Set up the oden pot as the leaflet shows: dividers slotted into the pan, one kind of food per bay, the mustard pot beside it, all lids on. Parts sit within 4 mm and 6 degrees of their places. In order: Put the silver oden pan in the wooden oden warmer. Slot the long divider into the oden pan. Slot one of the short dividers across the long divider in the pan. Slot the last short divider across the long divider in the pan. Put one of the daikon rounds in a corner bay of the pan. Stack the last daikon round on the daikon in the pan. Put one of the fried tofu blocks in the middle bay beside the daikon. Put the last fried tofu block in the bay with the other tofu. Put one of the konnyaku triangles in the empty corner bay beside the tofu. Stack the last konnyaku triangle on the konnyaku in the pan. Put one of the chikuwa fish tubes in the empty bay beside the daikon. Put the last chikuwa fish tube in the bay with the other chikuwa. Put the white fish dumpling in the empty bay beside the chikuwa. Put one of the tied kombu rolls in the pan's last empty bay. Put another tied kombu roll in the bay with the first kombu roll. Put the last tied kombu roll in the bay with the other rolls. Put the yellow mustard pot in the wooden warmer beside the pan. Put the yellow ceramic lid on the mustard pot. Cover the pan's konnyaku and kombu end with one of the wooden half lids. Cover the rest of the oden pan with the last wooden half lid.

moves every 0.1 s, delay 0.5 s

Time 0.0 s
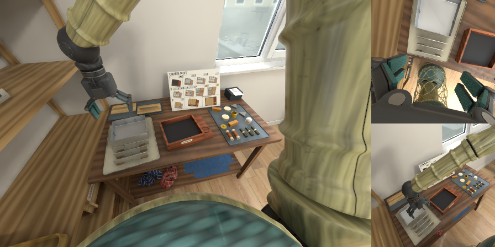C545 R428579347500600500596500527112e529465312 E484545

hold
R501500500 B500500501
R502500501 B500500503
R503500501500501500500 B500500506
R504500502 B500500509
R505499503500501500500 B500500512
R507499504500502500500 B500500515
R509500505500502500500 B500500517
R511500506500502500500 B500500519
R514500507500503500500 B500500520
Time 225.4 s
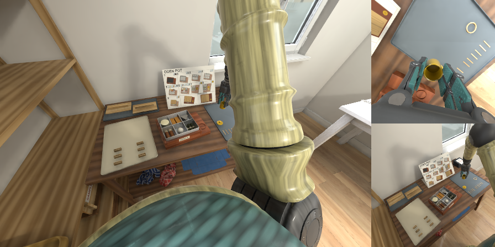C546 R561626420500600501561500421039e520480348 E467546

R466510474499506500500
R475515481499504501500
R488516491
R497512498500500501500
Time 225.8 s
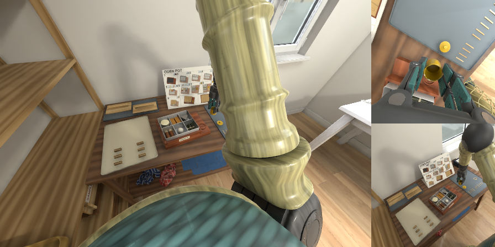C546 R542626406500600501549501413039e504476338 E467546

hold
R499500499
hold
hold
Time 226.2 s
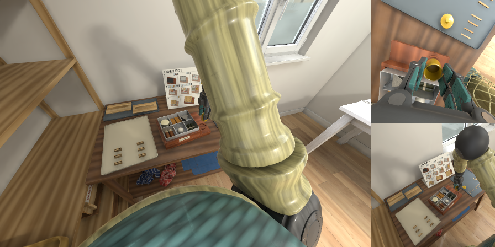C546 R528630395500600500541500409039e494476332 E467546

R500507500
R499513499
R499516499
R500516499
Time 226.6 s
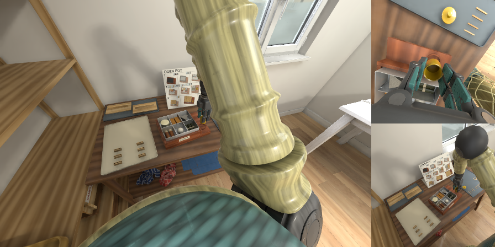C546 R527634395499600500541500409039e495477334 E467546

R500513499500500499500
R499509499
R499504499
hold
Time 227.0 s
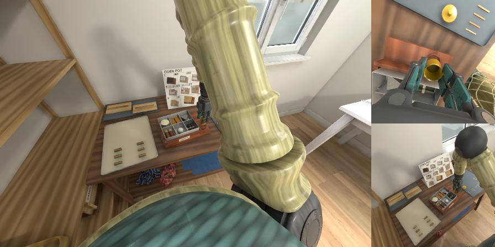C546 R526637395499600500541500409039e496478336 E467546

hold
hold
R500500500
R500501500
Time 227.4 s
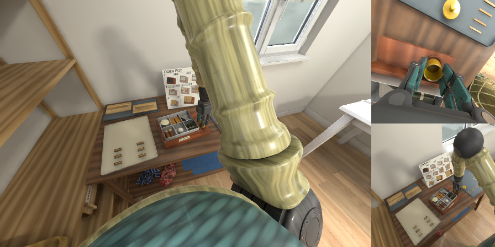C546 R526642394500600500541500409039e496481340 E467546

R500503500
R500504500
R500504500
R499504500
R499503499
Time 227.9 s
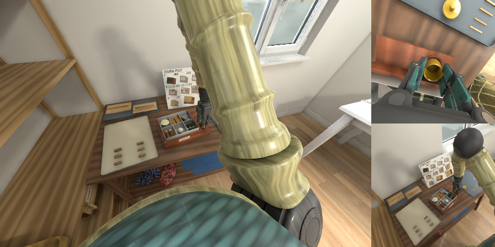C546 R526643394500600500541500409039e497481341 E467546

R500499500
hold
R500500500
hold
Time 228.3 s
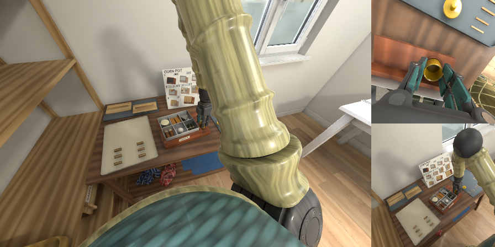C546 R526645394500600500541500409039e497482342 E467546

hold
hold
R499500499500500500511
hold
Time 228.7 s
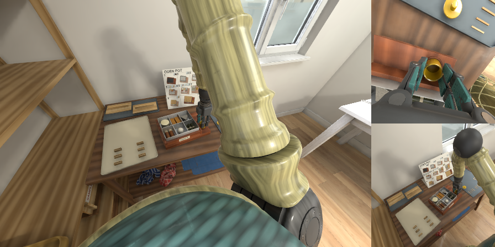C546 R527645394500600500541500409039e498482342 E467546

hold
hold
R500498500
R500492500
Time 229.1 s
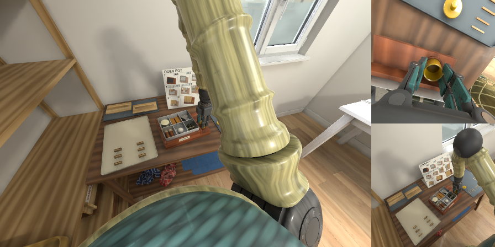C546 R526645394500600500541500409039e498482342 E467546

R501484500
R503475501500501500500
R510470503
R523475509500502500500
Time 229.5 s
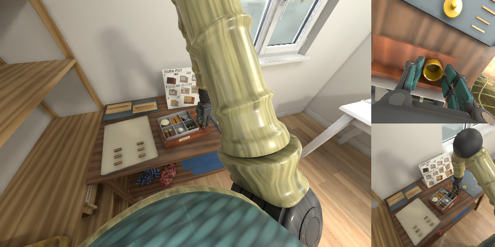C546 R526645394500600500541500409050e497482342 E467546

R537484515500503501500
R544493518500504501500
R546500518500504500500
R544503518500503499500e523510523
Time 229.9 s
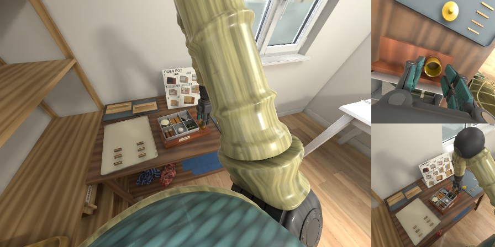C546 R527638395500600500540500409050e496479337 E467546

R541506517500503499500e522512524
R535514514e523513524
R525521510500502500500
R513520505
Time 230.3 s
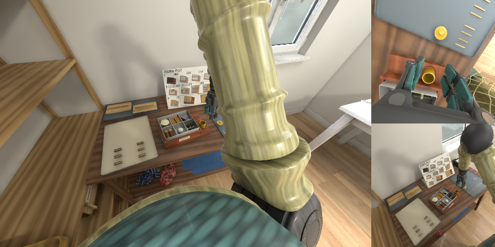C546 R541630400499600500536501407050e504476338 E467546

R504514501
R500507499
hold
hold
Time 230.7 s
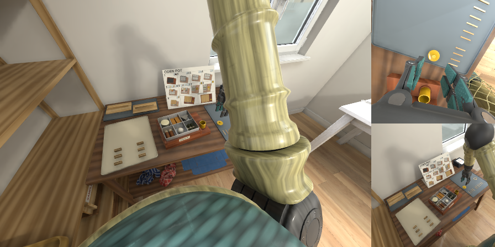C546 R558633407499600500533500405050e516481349 E467546

hold
R499509500500500499477
R500519500
R500527501
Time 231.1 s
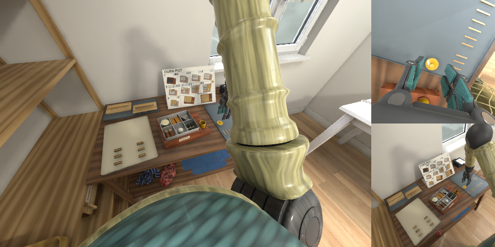C546 R564641409499600499531500405050e520485354 E467546

R500529501
R500522500
R499513499
R500505499
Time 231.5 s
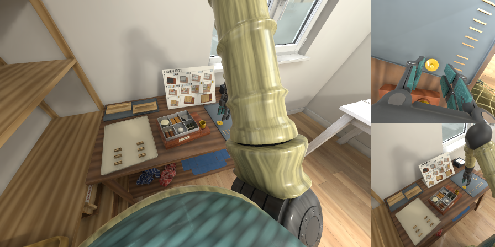C546 R563643409500600500531500405040e520486355 E467546

R500501499
hold
R499500500
hold
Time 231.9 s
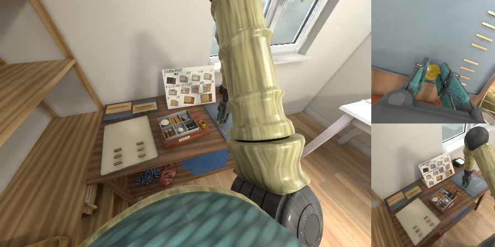C546 R563655409500600499531499405027e524492362 E467546

hold
R500499499500500500480
hold
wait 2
R499496500
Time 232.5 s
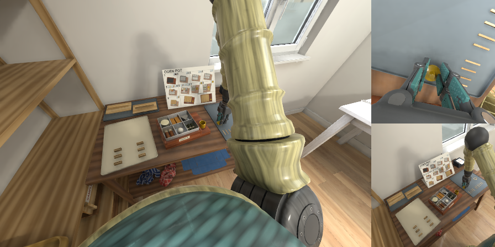C546 R563656409500600500531500405027e525493363 E467546

R499488500
R500477500
R500466499
R496460497500499500500
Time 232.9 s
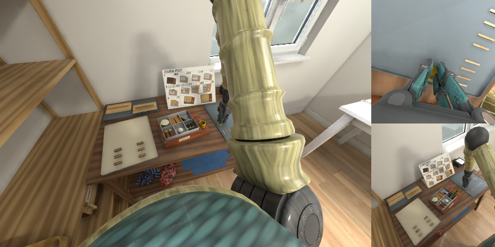C546 R563655409500600500531500405013e526493363 E467546

R489457496500498500500e475478470
R478463491500497500500e470480469
R466475486500496499500e469484471
R458488483500496500500e470489475
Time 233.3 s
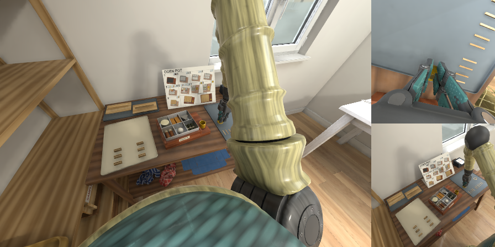C546 R563650409500600500531500405013e523490360 E467546

R455499482499496500500e473494480
R457504483499497500500e477497483
R461504484500498501500e479498485
R469503487500498501500e484498488
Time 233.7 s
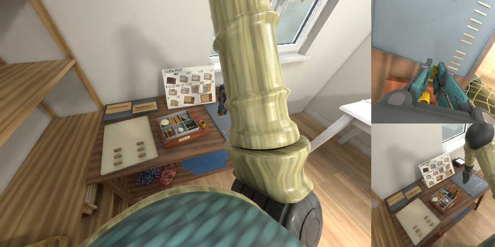C546 R558633407500600500534501406013e514480347 E467546

R479502491e490499492
R488501495
R495500498
hold
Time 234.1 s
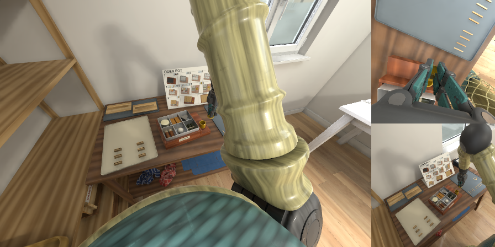C546 R539631400501600500539500408013e501477337 E467546

hold
hold
hold
hold
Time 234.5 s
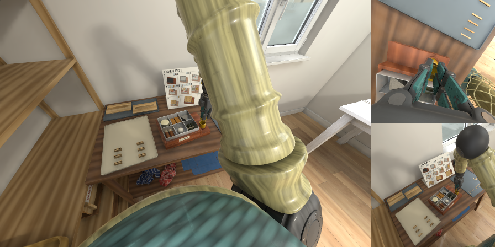C546 R529632396500600500541500409013e495476333 E467546

R500500500
hold
R500500500
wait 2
R501506500
R501512500
R500513500
R500510500
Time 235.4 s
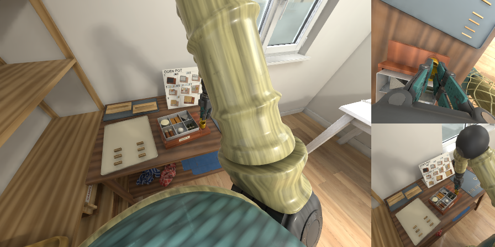C546 R529632395500600500541500409013e495476333 E467546

R500505499
hold
R500500500
hold
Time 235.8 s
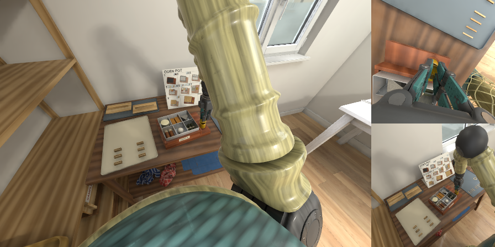C546 R529635395500600500541500409013e496478336 E467546

hold
R500501500
R500503500
R500504500
R500504500
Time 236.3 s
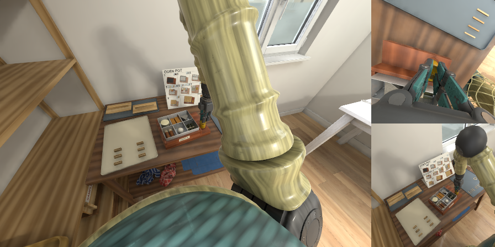C546 R529638396500600500541500409013e498479338 E467546

R499504499
R499504499
R500500500
hold
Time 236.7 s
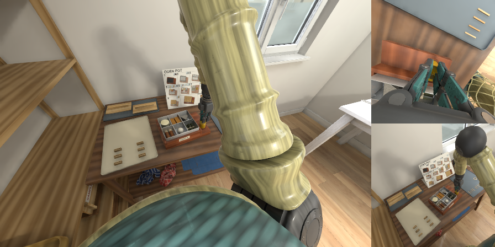C546 R529638396500600500541500409013e498479339 E467546

hold
hold
hold
hold
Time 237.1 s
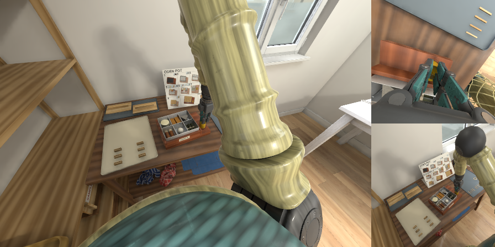C546 R529640396500600500541500409013e498480340 E467546

R500500499500500500512
hold
hold
R499499500
hold
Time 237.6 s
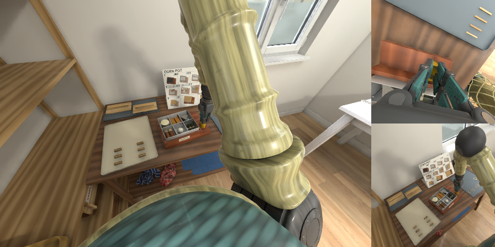C546 R529640396500600500541500409013e498480340 E467546

R500495500
R500487500
R500477499
R500469499
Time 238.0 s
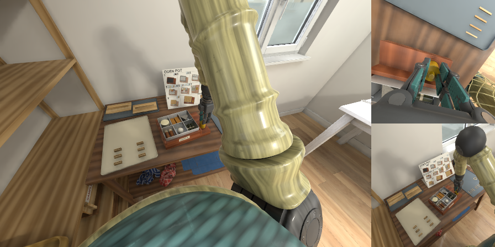C546 R529640396500600500541500409025e499480340 E467546

R499470500
R500477500
R500487500
R500495500
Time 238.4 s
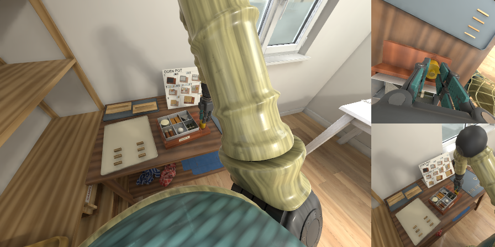C546 R529636396500600500541500409025e498478338 E467546

hold
hold
B500500501
B500500509
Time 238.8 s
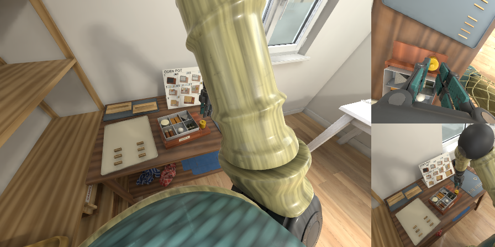C546 R529624396500600500541500409025e495473328 E467546

B500500523
R498500500 B500500537
R497500500 B500500550
B500500560
B500500567
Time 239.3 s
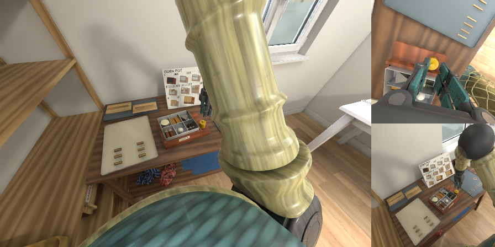C546 R529624396500600500541500409025e494473327 E467546

R499499500 B500500570
B500500569
B500500565
R500500499 B500500559
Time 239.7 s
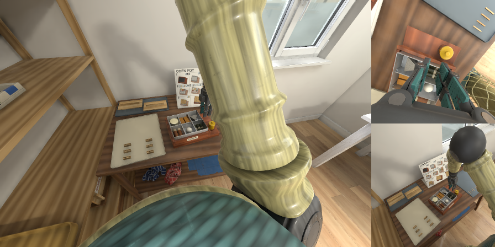C546 R529624396500600500541500409025e494473327 E467546

B500500548
B500500535
R502500500 B500500521
hold
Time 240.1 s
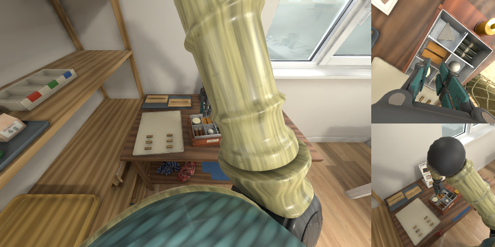C546 R529624396500600500541500409025e491473327 E467546

R502500499
R501499499
hold
hold
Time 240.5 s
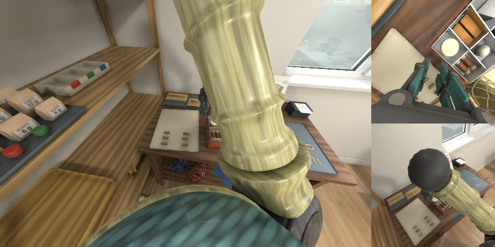C546 R529624396500600500541500409025e494473327 E467546

R500500500
hold
hold
hold
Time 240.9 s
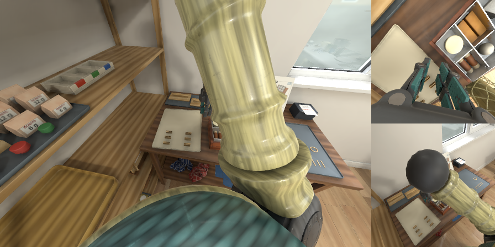C546 R529624395500600500541500409025e494473327 E467546

E494500
E474500
E446500
E423500
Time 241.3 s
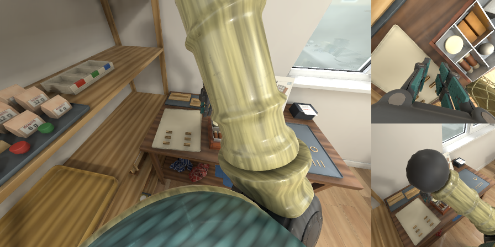C546 R529624396500600500541500409025e494473327 E467546

E419500
E438500
hold
hold
hold
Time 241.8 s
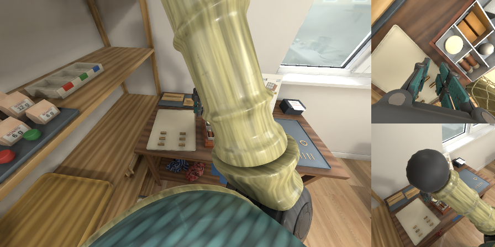C546 R513624398500600500549500413025e485473327 E462546

hold
hold
hold
R499500501500500500511
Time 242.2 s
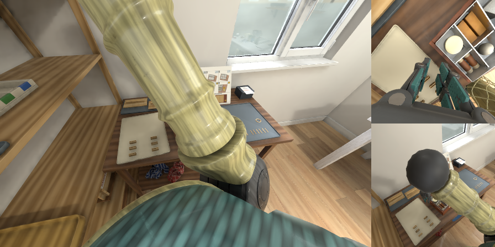C546 R467624396500600500571500430025e459473319 E446546

R497501507
R494501516500501500500
R489503527500505500500
R485504536500508500500
R482505543500511500500
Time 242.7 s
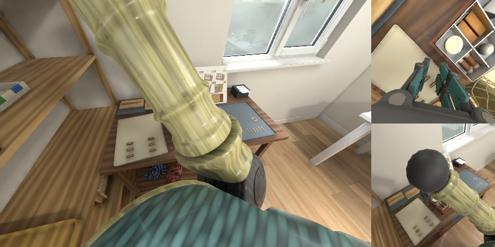C546 R462624395500600500573500432025e456473318 E444546

R481505547500514500500
R481506549501515500500
R480506549501514501500
R480505549501514501500e484533525
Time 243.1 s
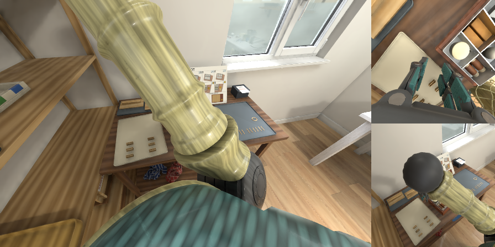C546 R458625404500600500570500428036e454477322 E444546

R480505549501515500500
R479506549501515500500
R480507548501514501500
R484514542501511501500
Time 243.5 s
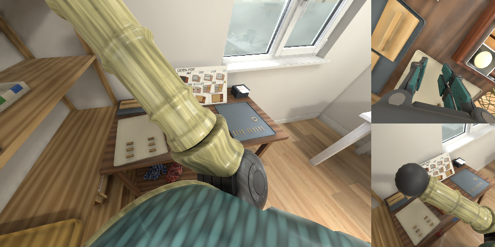C546 R451627422501600499556499417036e445489333 E444546

R487520534501509501500
R492521520
R497517507501502500500
R500508500
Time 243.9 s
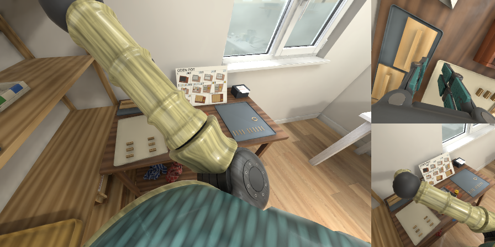C546 R441630447501600499533499406036e439505345 E444546

hold
hold
hold
R501505504
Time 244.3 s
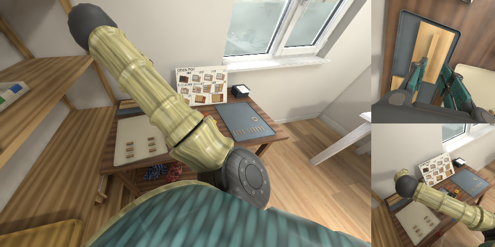C546 R437639459500600499523498403036e438518355 E444546

R501511507
R502519509500501501500e500515511
R502524509501502501500
R501523505
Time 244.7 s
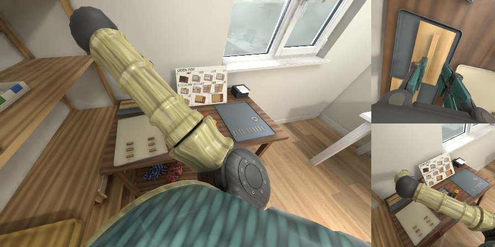C546 R437640459500600499522499402036e437519356 E444546

R500519501
R500514499
R500509499
R500504500
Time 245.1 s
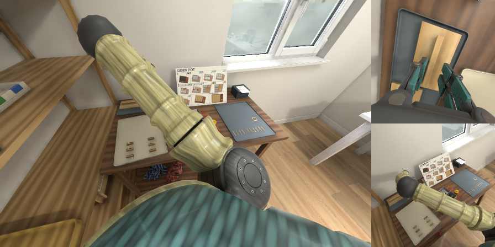C546 R437646463500600499521499402036e438524360 E444546

hold
hold
hold
hold
